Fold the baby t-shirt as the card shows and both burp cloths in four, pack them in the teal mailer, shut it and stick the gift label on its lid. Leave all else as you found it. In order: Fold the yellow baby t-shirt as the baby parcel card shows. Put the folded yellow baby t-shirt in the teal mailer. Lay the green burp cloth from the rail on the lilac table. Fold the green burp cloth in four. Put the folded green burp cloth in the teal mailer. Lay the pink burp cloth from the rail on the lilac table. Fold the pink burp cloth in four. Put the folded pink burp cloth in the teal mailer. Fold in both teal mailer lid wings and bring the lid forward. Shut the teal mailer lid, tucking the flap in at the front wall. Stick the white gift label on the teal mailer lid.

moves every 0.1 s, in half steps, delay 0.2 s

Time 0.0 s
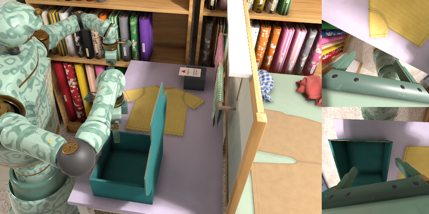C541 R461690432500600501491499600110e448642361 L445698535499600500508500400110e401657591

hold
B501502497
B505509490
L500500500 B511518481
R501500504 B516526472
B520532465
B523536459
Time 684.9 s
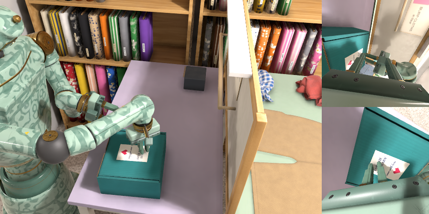C541 R486706420500600500416500445012e428649376 L466684443592533480532406493058e401721498

R500498503500462500500 L525488551501504507506
R500498503500462500500 L524490550501504507500
R500500500499462501504 L525490548503504508505
R500500500500464500500 L527492547503504508500
R500498500500466500500 L527492550501504507505
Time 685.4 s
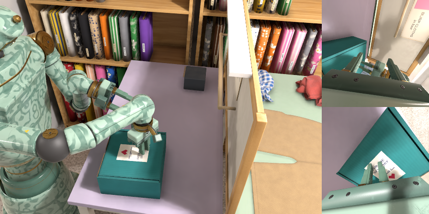C541 R486706420500600500440500420020e428648377 L473681455589540477538408490075e407719505

R500498500500466500500 L528494551501504507500
R500498500500466500504 L531494554501504507505
R500500500500470500500 L534494557503504506500
R500498500500472500500 L537494559503504506505
R500498500500474500500 L538494558503506506500
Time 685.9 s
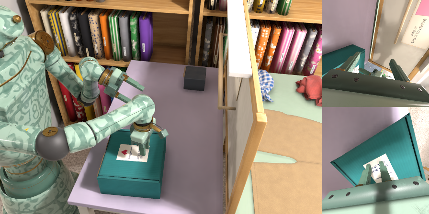C541 R486707420500600500467500406024e428647377 L481680469585546474544411486085e414717514

R500498500500474500504 L537496557501506507505
R500500500500478500500 L535494555501504507500
R500500500500482500500 L534494554501504504505
R499502499500490500500 L531496548501504504500e511492509
R497502500 L527496544501502504505e510494493
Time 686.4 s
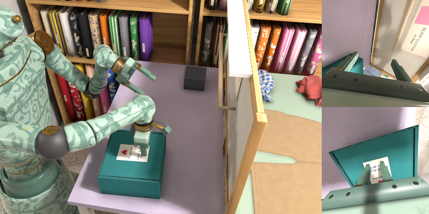C541 R486707421500600500487500401028e428646377 L491679483581551471548414482100e419713523

R497506500 L524496535503502506500e511492486
R500506500 L518498530503502506505e510492484
R500506500 L513500521501502504500e509494486
R500506500 L508500514500502503500e506496492
Le504498496
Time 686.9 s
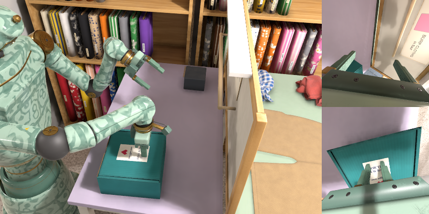C541 R486708421500600500489500401028e428647377 L497679492578555469551417480110e421711520

hold
R497498500
hold
hold
hold
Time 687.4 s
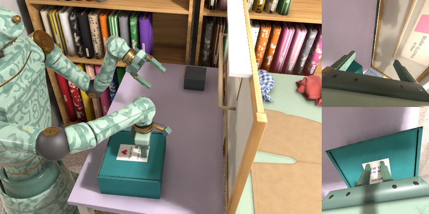C541 R486709420500600500489500401028e428647377 L498679493577556469552417480110e422711520

R500502500
R500504500
R499504501
R499504501 L499498501
R497506500
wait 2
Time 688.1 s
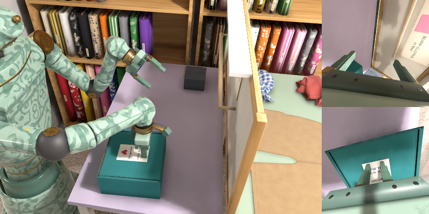C541 R486709420500600500489500401028e428648377 L498679493577556469552417480110e422711520

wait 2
R497496500
R497492500
R497488500499498501500
R493486501
R487490501
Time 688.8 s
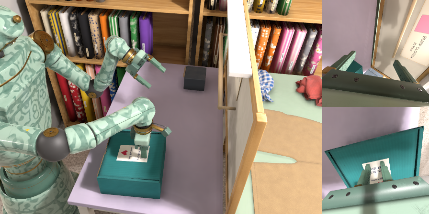C541 R486709420500600500489500401028e428647377 L498679493577556469552417480110e422711520

R480496503
R477500503
R477500503
R484502501
R490506501
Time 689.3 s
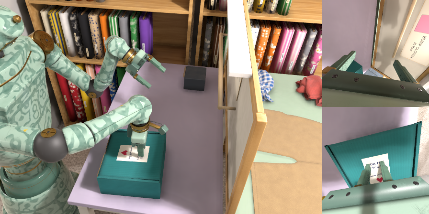C541 R482707421500600500490500401028e427646374 L498679493577556469552417480110e422711520

R496508501
R497508500
hold
hold
hold
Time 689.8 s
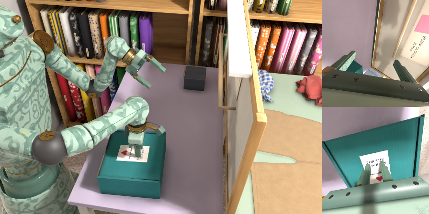C541 R481709421500600500489500401028e427647373 L498679493577556469552417480110e422711520

R499500501
R499502501
R499506501
R499506499
R499506499
hold
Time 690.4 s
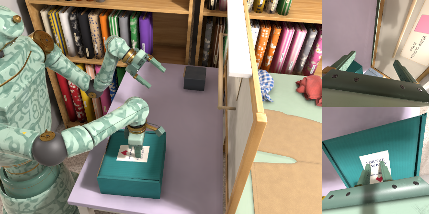C541 R481710421500600500490500401028e427648373 L498679493577556469552417480110e422711520

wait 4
R499498499
R499496499500502503500
R497492500
R493488501
R487490501
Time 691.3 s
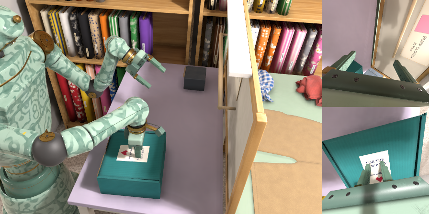C541 R481710421499600500489500401028e427647373 L498679493577556469552417480110e422711520

R482496501
R479500501
R479500501
R484502501
R492506500
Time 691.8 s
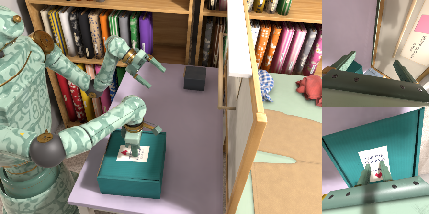C541 R477708422499600500489500401028e426646370 L498679493577556469552417480110e422711520

R497510500
R497508500
R499504501
hold
hold
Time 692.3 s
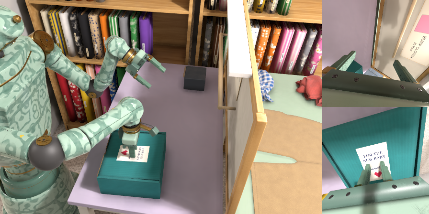C541 R475710422499600500489500401028e426647369 L498679493577556469552417480110e422711520

hold
R497502500
hold
R499504501
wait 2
R497502500499500501500
hold
R499504501
hold
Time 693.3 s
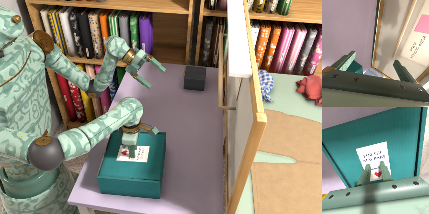C541 R475710422499600500488500401028e426647369 L498679493577556469552417480110e422711520

hold
hold
R500496500500500500500
R497494500
R496490501
R493488501500498497500
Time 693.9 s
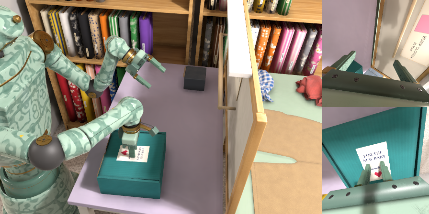C541 R475709422499600500488500401028e426647369 L498679493577556469552417480110e422711520

R487492501
R482496501
R477500503
R477500503
R484504501
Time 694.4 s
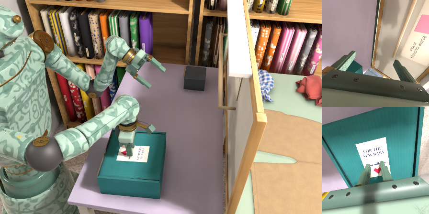C541 R472708422501600500489500401028e425646367 L498679493577556469552417480110e422711520

R492506500
R496508501
R497508500
hold
hold
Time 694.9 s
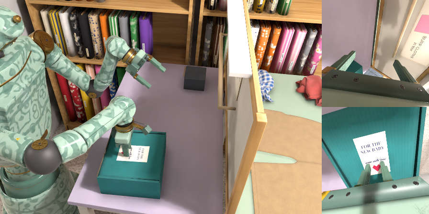C541 R470710422500600500489500401028e424647366 L498679493577556469552417480110e422711520

hold
R499500501
R499502501
R499504501
R499504499
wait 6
R499498499
R497494500500500503500
R497490500
R493488501
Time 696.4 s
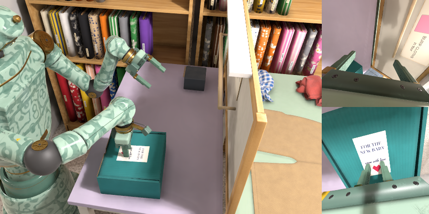C541 R469710422500600500489500401028e424647366 L498679493577556469552417480110e422711520

R487492501
R482496501
R479500501
R477500503
R483504503
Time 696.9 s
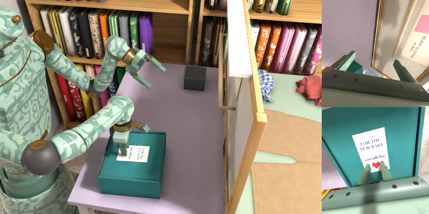C541 R467708422500600500489500401028e424646364 L498679493577556469552417480110e422711520

R492506503
R497508500
R497508500
hold
hold
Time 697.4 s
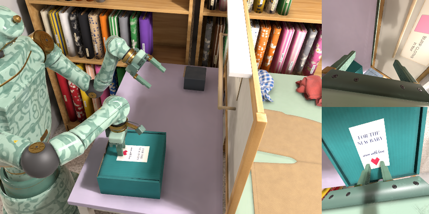C541 R464710423499600500489500401028e423648363 L498679493577556469552417480110e422711520

hold
R500500500
R500502500
R500504500
hold
hold
hold
R500504500499502501500
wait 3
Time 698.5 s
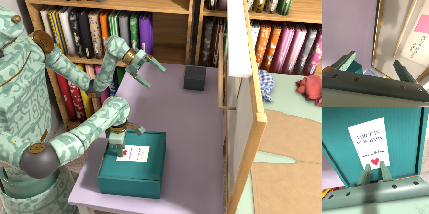C541 R464710423499600500488500401027e423648364 L498679493577556469552417480110e422711520

R500498500
R500494500
R500486500499498499500
R497480500
R497476500
R500474500501500499508
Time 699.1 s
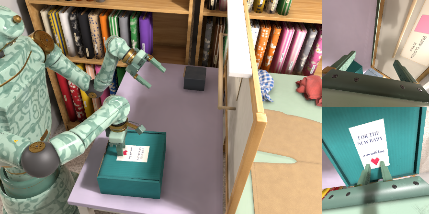C541 R464708423500600499489499401028e423646364 L498679493577556469552417480110e422711520

R499470499
R497468497503500500508
R496466493504500499500
R496464490504500499508
R492462486506500500500
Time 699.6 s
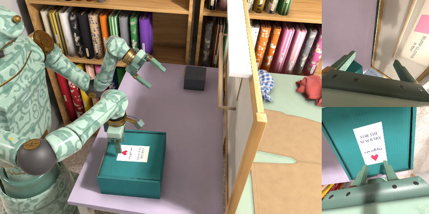C541 R464701422501600501489501401044e422642362 L498679493577556469552417480110e422711520

R492458483506500500509
R492454480506500500500
R490454479506500500508
R489454477506500500500
R490454476506500500508
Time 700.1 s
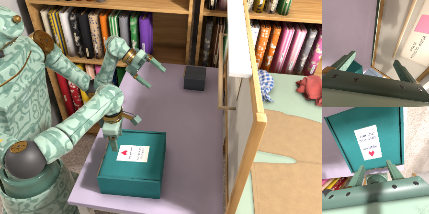C541 R462690418501600506489506401069e418637356 L498679493577556469552417480110e422711520

R490454476506500500500
R490456476506500500508
R489458477506500500500
R490460479506500500509
R490464479
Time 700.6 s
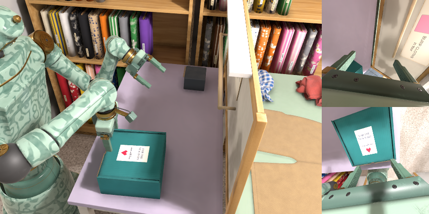C541 R459678411502599512490512401085e412633349 L498679493577556469552417480110e422711520

R492466480503500500508
R493472484504500499500
R494478489506500500508
R496484490
R497490494503502500500
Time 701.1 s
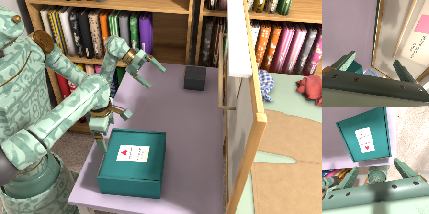C541 R457670407502599516490516402110e408630345 L498679493577556469552417480110e422711520

hold
R499498499
hold
hold
R499500501
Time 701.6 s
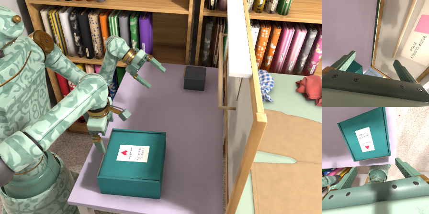C541 R457669406502599517489517402110e407630345 L498679493577556469552417480110e422711520

hold
hold
hold
hold
hold
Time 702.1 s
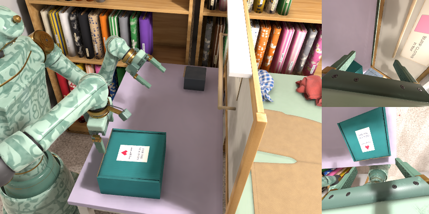C541 R457669406502599517489517402110e407630345 L498679493577556469552417480110e422711520

hold
hold
hold
hold
hold
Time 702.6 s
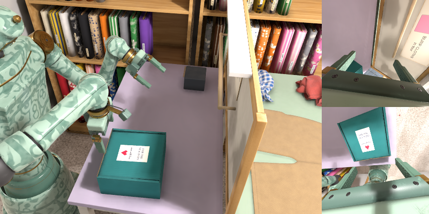C541 R457669406502599517489517402110e407630345 L498679493577556469552417480110e422711520

done
